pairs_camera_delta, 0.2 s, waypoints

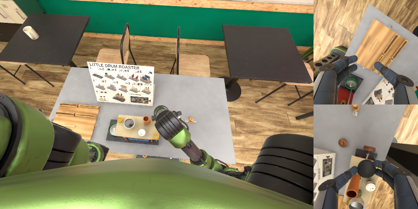R 23 97 674, 0 40 92, 25 89 -38, 35, tips 0 -26 145, 12 25 146, -12 27 146. L -580 98 680, 0 41 91, -32 -86 39, 38, tips 0 28 145, 12 -27 146, -12 -27 146. Base. Camera 896, 0 -41 -91

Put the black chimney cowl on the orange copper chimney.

R: position x=-55 y=-32 z=-28 rotation rx=-0.7 ry=-0.1 rz=-0.5 grip=-15 thumb thumb_x=+0 thumb_y=+15 thumb_z=-4 index index_x=+0 index_y=-10 index_z=-3 middle middle_x=+0 middle_y=-13 middle_z=-3 | L: position x=+0 y=+0 z=+0 rotation rx=+0.4 ry=+0.4 rz=+0.0 grip=+1 thumb thumb_x=+0 thumb_y=+0 thumb_z=+0 index index_x=+0 index_y=+0 index_z=+1 middle middle_x=+0 middle_y=+0 middle_z=+0 | base forward=+0 left=+0 turn_left=+0.0
